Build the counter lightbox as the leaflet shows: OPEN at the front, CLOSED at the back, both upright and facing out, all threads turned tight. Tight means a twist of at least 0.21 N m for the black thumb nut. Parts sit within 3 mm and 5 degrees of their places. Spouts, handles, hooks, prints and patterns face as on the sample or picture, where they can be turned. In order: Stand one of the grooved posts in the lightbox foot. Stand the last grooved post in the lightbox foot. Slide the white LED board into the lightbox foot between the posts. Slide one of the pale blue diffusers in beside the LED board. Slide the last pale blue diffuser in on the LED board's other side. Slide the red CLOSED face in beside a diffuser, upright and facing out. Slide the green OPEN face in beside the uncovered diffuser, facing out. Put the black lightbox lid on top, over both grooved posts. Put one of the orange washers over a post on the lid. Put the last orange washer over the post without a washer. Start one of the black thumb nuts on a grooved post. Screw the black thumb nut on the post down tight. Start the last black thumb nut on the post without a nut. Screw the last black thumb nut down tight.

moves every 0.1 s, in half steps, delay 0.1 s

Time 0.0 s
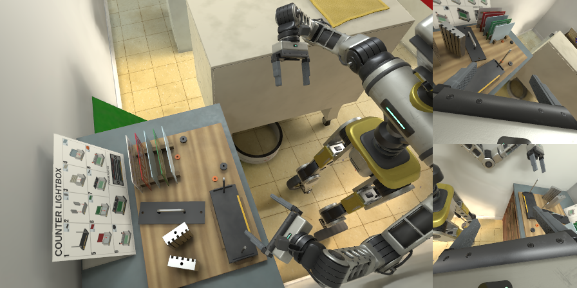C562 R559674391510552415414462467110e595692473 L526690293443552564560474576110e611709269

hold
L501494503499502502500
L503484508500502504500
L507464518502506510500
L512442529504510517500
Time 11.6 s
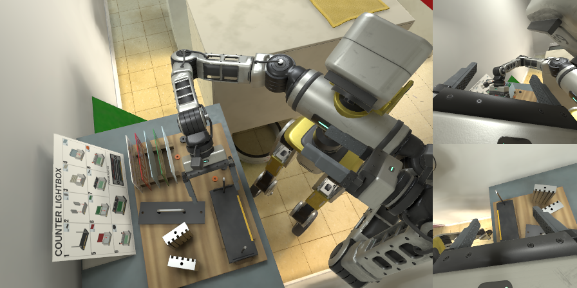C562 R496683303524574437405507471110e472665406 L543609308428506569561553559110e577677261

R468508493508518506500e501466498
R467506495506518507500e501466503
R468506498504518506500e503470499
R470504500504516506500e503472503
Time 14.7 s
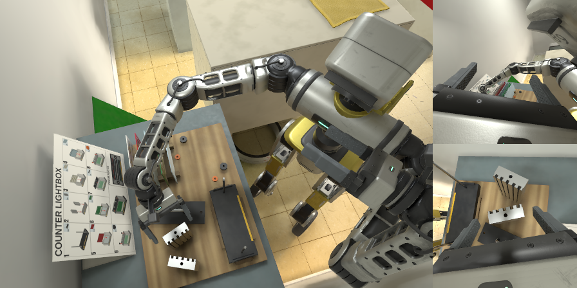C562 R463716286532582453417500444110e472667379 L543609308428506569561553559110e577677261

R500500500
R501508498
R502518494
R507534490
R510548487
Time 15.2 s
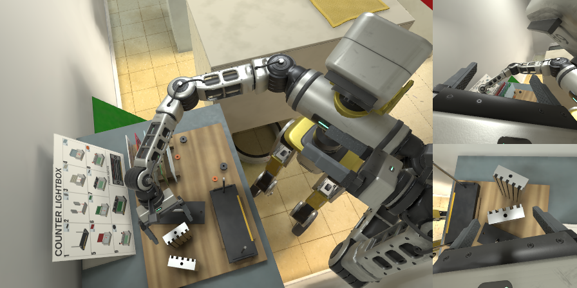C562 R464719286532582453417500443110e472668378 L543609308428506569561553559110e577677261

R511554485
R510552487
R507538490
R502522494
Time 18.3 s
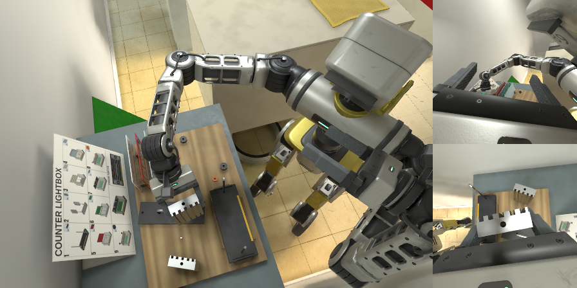C562 R478688296525582448409501457082e471654393 L543609308428506569561553559110e577677261

R565464571499512497500e512486575
R566476574501512498500
R567484572501512498500
R564496569499510497500
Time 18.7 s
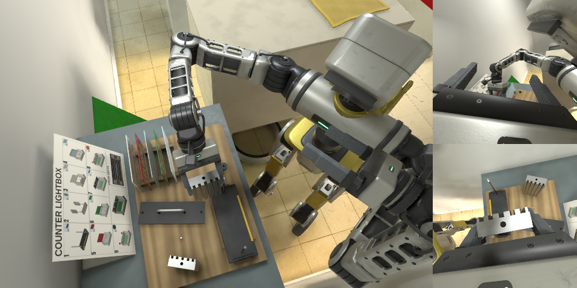C562 R492681311520582446406501466082e473651409 L543609308428506569561553559110e577677261

R557506561499510497500
R539514542501506498500
R521514522501504498500
R508510508
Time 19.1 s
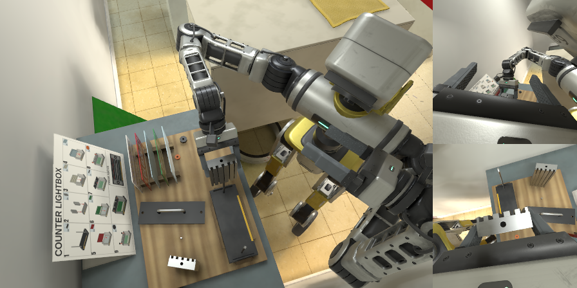C562 R502683322518581444404502472082e476653421 L543609308428506569561553559110e577677261

hold
hold
hold
R498508499
R498514499
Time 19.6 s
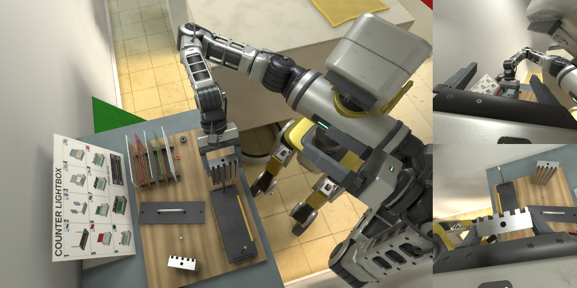C562 R503684322518581444404502473082e477653422 L543609308428506569561553559110e577677261

R497516501
R499514502
R499516502
R500518500
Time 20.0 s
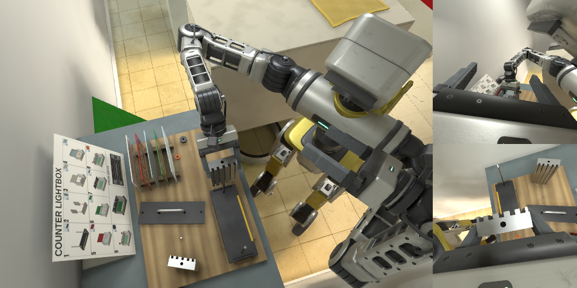C562 R503687322518581444404502473082e477654423 L543609308428506569561553559110e577677261

R498520499
R500520500
R499512502
R499504502
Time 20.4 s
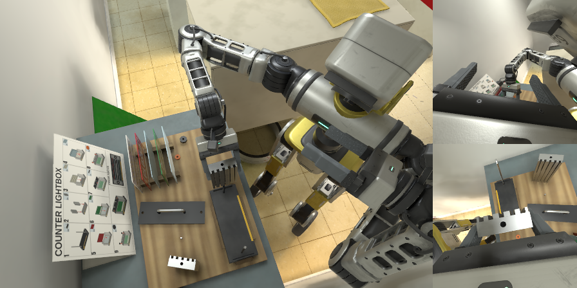C562 R502692322518581444404502473082e477656423 L543609308428506569561553559110e577677261

hold
hold
R500504500501500503500
R501508498
R501518498502500505500
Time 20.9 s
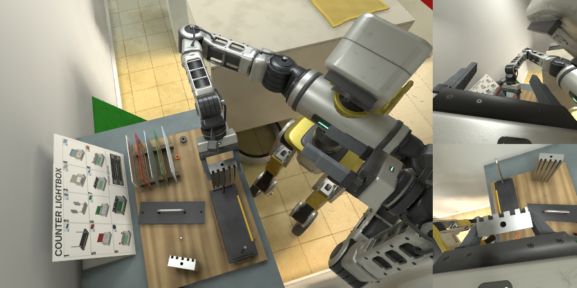C562 R503692322518581444404502473082e477656423 L543609308428506569561553559110e577677261

R503530499
R503558499501500503500e499506497
R500584500501500503500
R500598500
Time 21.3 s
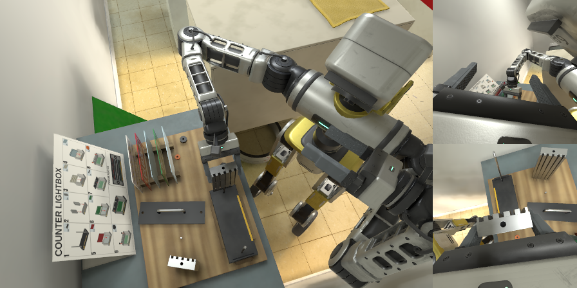C562 R503700322516582445404500473082e477657422 L543609308428506569561553559110e577677261

R499600502
R499584502
R499564502
R499538502
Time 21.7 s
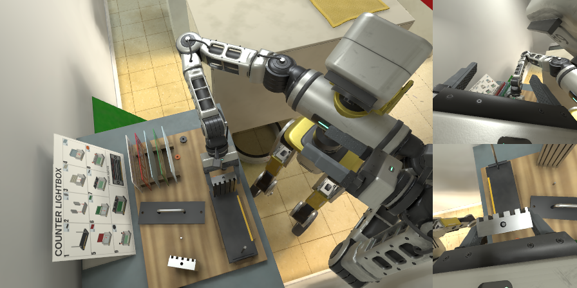C562 R503721322515582445404499473082e476663420 L543609308428506569561553559110e577677261

R500518500
R500506500
hold
hold
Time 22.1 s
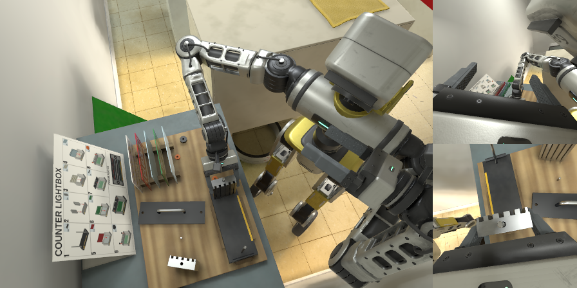C562 R503725322515582445404499473082e476664420 L543609308428506569561553559110e577677261

R500502500500500500528
hold
R500500500
hold
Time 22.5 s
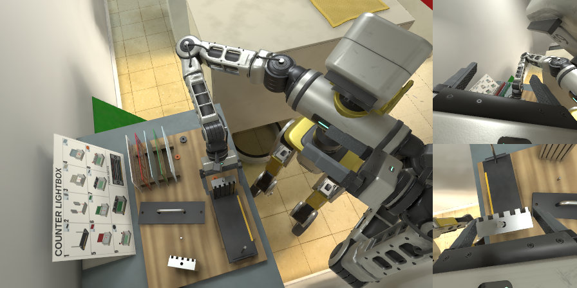C562 R503725322515582445404500473110e476664420 L543609308428506569561553559110e577677261

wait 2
R500486500
R501470498
R506448492500502500500
R511432479
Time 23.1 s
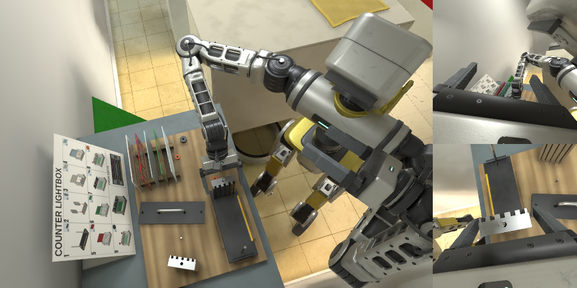C562 R503722322515582445404499473110e476663421 L543609308428506569561553559110e577677261

R512432446500506500500e480472444
R506442418498512499500e475470411
R487458401498516499500e478474404
R469472398496518498500
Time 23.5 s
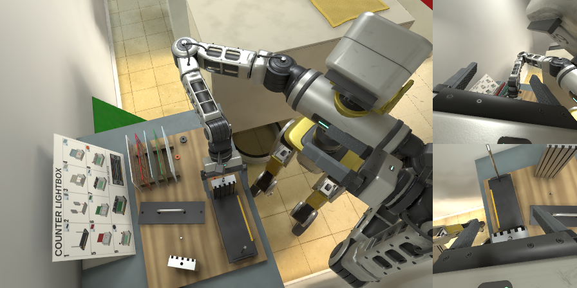C562 R505709312512582444403500478110e472658410 L543609308428506569561553559110e577677261

R452482399496520500500
R441490403496520500500
R432500410496518500500
R426506414496518500500
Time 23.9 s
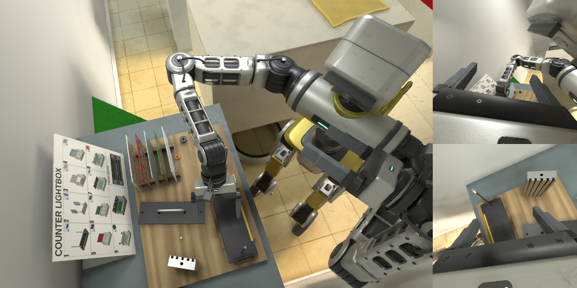C562 R496704290505581441400500491110e470656391 L543609308428506569561553559110e577677261

R420514418497518501500e506506440
R419522424497518501500e509508437
R423536435497518501500e510520446
R435548449497516501500e511528455
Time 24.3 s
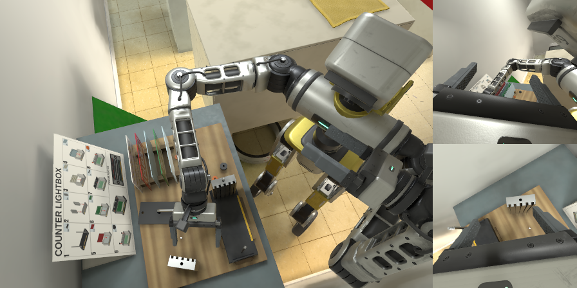C562 R480706273497580440400500504110e472657377 L543609308428506569561553559110e577677261

R455544468497512501500e508520471
R477536488497508501500e504516491
R492520499
hold
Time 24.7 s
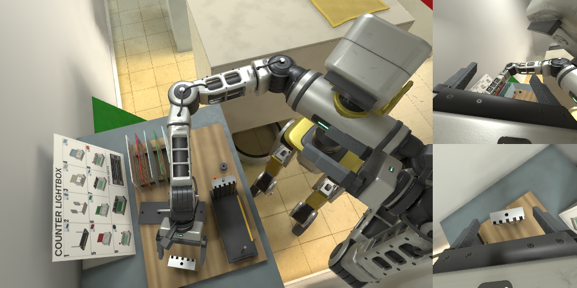C562 R471715265492579439401500513110e474662370 L543609308428506569561553559110e577677261

hold
hold
R498510499
R498520495
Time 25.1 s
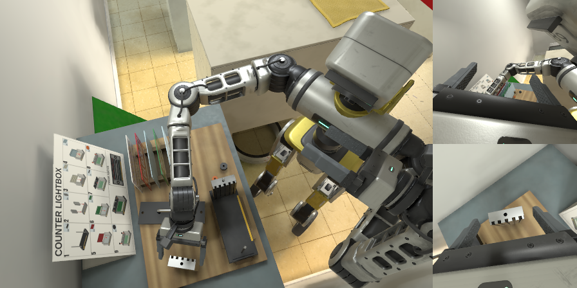C562 R471716265492578439401500514110e474662370 L543609308428506569561553559110e577677261

R498536488
R498548484
R499554482
R498552484
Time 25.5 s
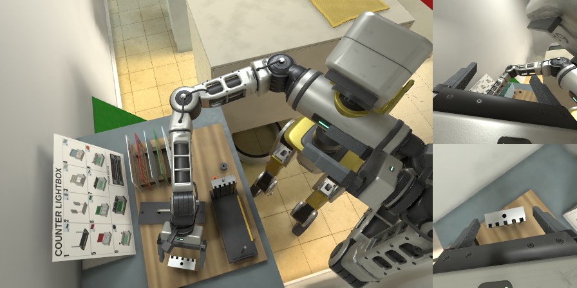C562 R470723263492579439401500513110e475666368 L543609308428506569561553559110e577677261

R498538488
R499520493
R499506497
R500502500
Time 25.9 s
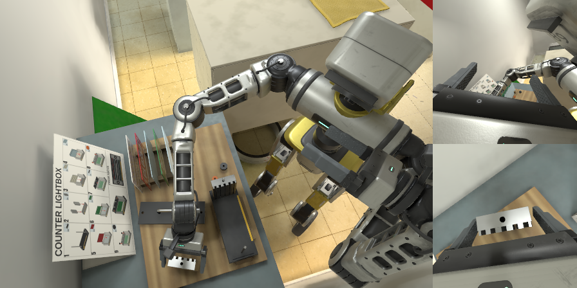C562 R470731260492579439401500514110e477671364 L543609308428506569561553559110e577677261

R500500500500500500460
R500500500500500500460
R500500500500500500460
R500500500500500500460
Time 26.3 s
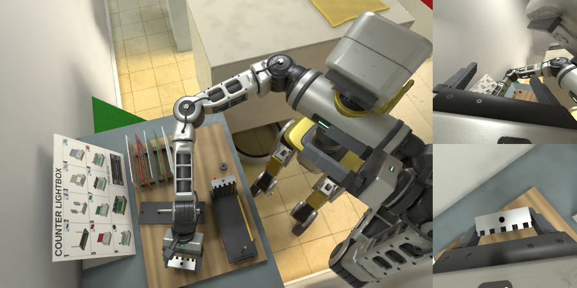C562 R470731260492578439401500513081e477671364 L543609308428506569561553559110e577677261

R500500500500500500490
R500500500500500500490
R500500500500500500490
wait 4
R500488500
R500472500
R500448500
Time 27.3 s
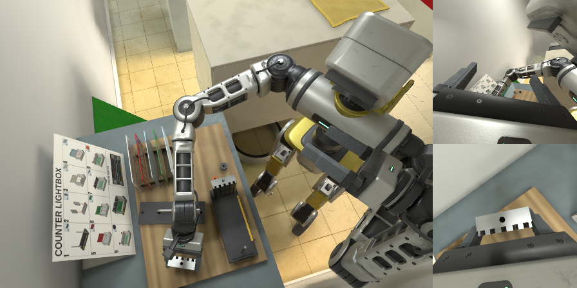C562 R470729260492579439401500513082e476670364 L543609308428506569561553559110e577677261

R502430501500498500500
R510412502500492500500
R519400501500488500500
R531398504501484498500
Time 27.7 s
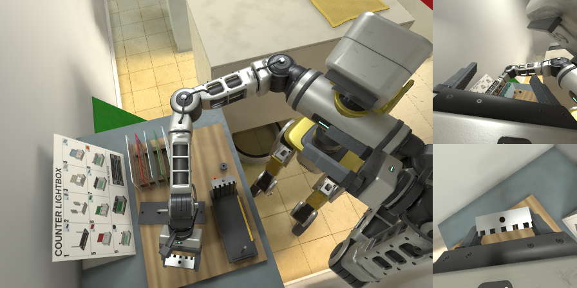C562 R471714260494578438400500510082e475664366 L543609308428506569561553559110e577677261

R540400508501482498500
R554408510501482498500e500452511
R568418514503482499500
R582432517503480499500
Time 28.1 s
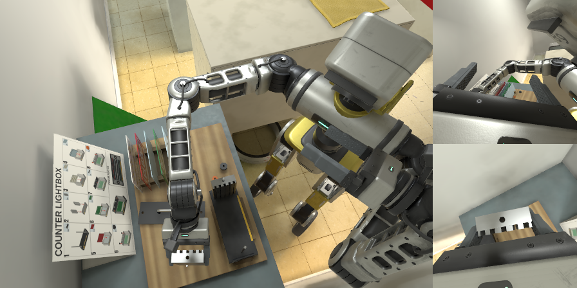C562 R481694262502579439400501497082e475655368 L543609308428506569561553559110e577677261

R592442519501480498500
R600458521500482500500
R604472520500482500500
R600490521501482498500
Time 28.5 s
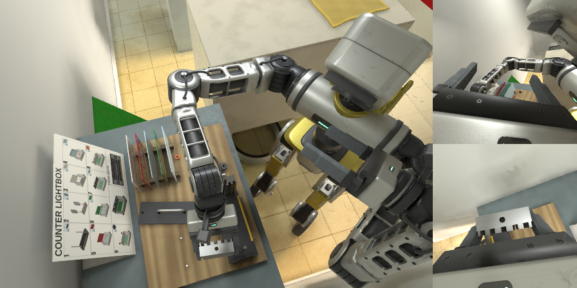C562 R504682267512579440402501482082e476647368 L543609308428506569561553559110e577677261

R588502518503484499500
R560512512501488498500
R534516508501492498500
R511514505
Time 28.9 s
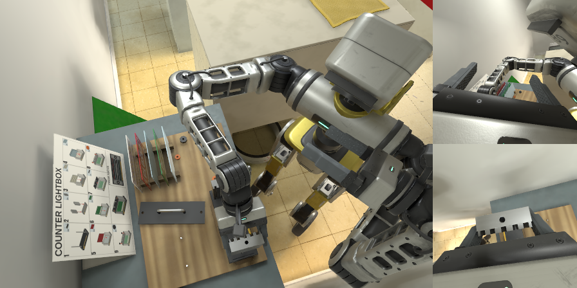C562 R517683270517580442404502474082e476647366 L543609308428506569561553559110e577677261

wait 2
R500500500
hold
R498506499
R498510499
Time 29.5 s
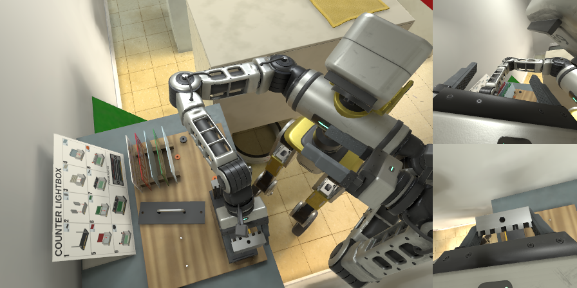C562 R518685270518580443404502473082e476647366 L543609308428506569561553559110e577677261

R498514499
R500514500
R500516500
R499518497
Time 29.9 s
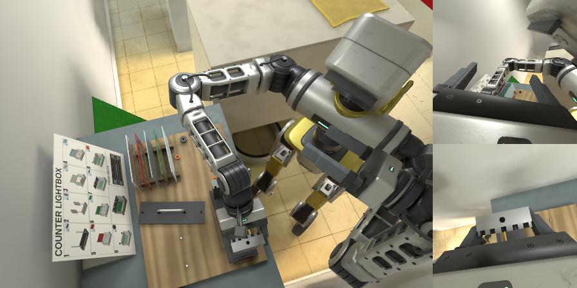C562 R517687270518580443404502473082e476649366 L543609308428506569561553559110e577677261

R499520497
R500520500
R500512500
hold
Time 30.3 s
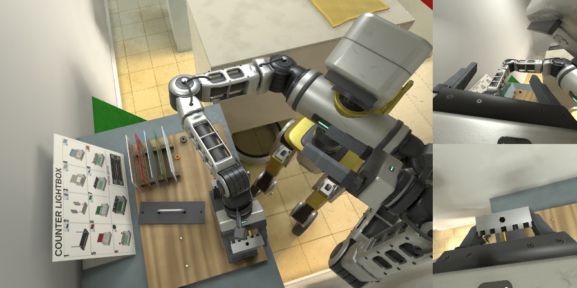C562 R517692270518580443404502473082e476651366 L543609308428506569561553559110e577677261

hold
R500504500497500501500
R500508500497500503500
R502520501497500503500
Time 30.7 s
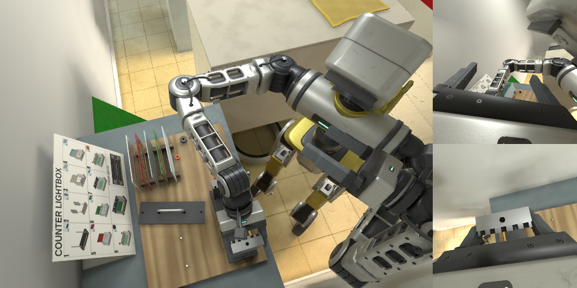C562 R518693270518580442404501473082e475652366 L543609308428506569561553559110e577677261

R501532503497498503500e498506504
R501558503495498502500
R500584500
R500600500
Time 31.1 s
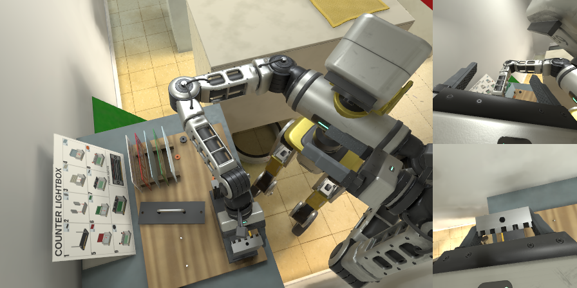C562 R518702271517578440404499472082e475654367 L543609308428506569561553559110e577677261

R500600500
R500584500
R500564500
R500538500
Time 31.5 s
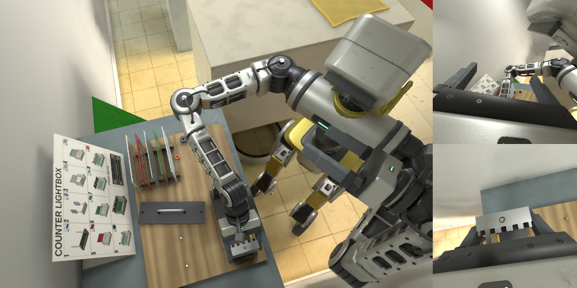C562 R518721270517578440404499472082e475665366 L543609308428506569561553559110e577677261

R500520500
R500506500
hold
hold
R500502500502500501528
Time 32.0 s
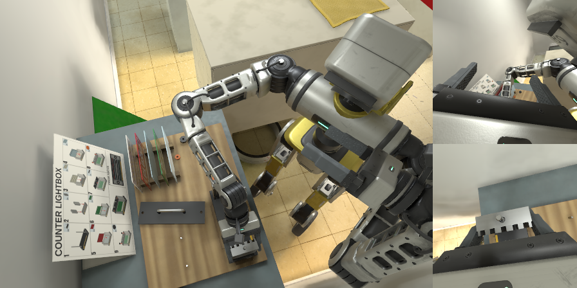C562 R518725270517578440404499472082e475668366 L543609308428506569561553559110e577677261

hold
hold
hold
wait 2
R500484500
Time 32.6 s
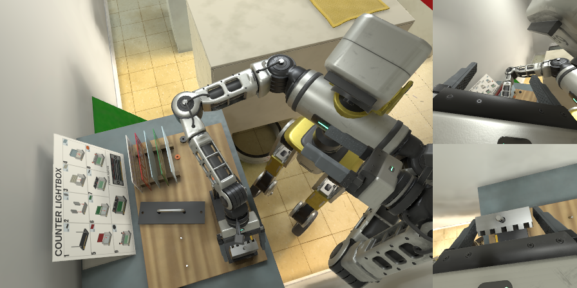C562 R518726270517579441404499472110e476668366 L543609308428506569561553559110e577677261

R500466500e496474505
R499438502e495458507
R496416505
R477408518
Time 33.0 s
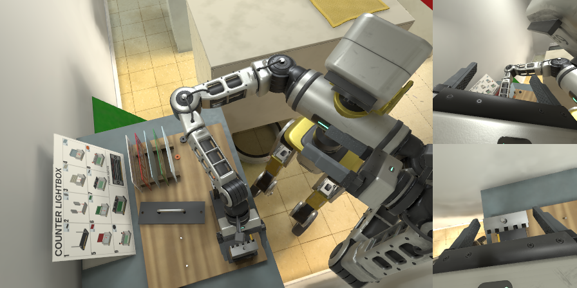C562 R518716271517579440404499472110e475663366 L543609308428506569561553559110e577677261

R455418535500500500460
R434440553500500500460
R421462564500500500460
R412480569502500501460
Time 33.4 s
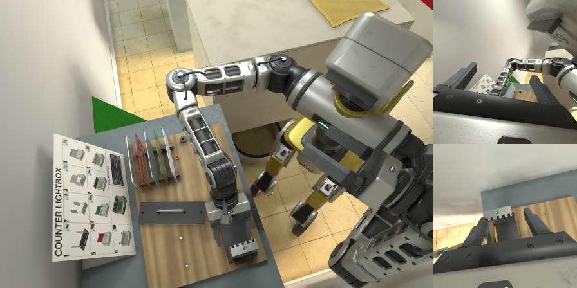C562 R507701279516579440404499472068e472656377 L543609308428506569561553559110e577677261

R409490570503500499460
R409498570503500499488e499506589
R409502572e505504580
R409506572
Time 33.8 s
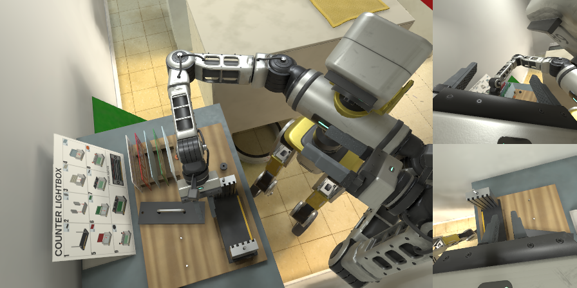C562 R488699294517579441404500472025e470657396 L543609308428506569561553559110e577677261

R411510571
R411512571
R411512571502500501500
R409514570
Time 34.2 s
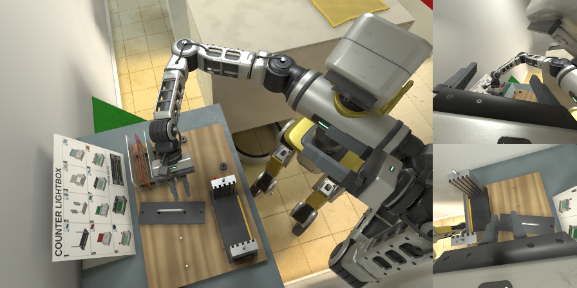C562 R469701310517579441404500472025e473659411 L543609308428506569561553559110e577677261

R409516570502500501500
R411518571
R411520571
R412520569502500501500e503500512
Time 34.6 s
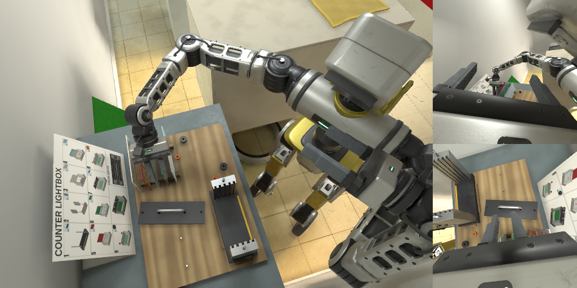C562 R450704325517580442404500472025e475661419 L543609308428506569561553559110e577677261

R412522569e501498503
R412524569
R412528569502500501500
R419530563
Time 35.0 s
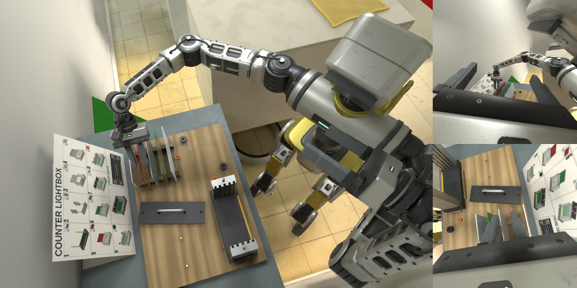C562 R431709340517580443404500472025e476662420 L543609308428506569561553559110e577677261

R428530558
R448528541501502503500
R468524524
R485512509
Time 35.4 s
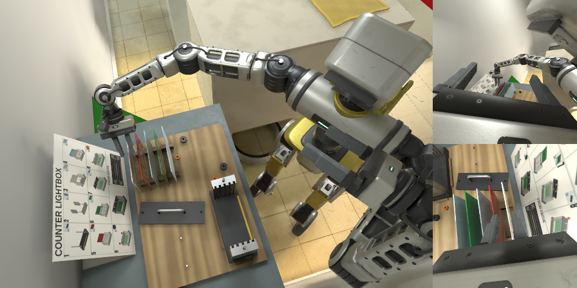C562 R417715350516580443404500472025e474664414 L543609308428506569561553559110e577677261

R495504502502500501500
hold
hold
R501504498
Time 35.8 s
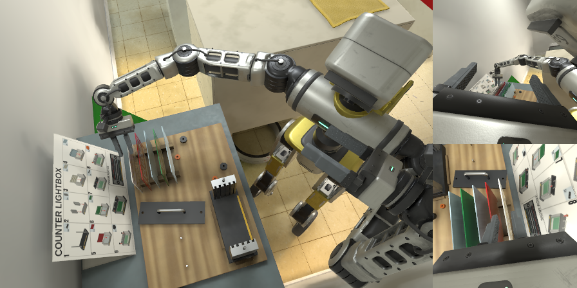C562 R416716351516581443404499472025e473665412 L543609308428506569561553559110e577677261

R501512498
R502522494
R503530493
R504532491
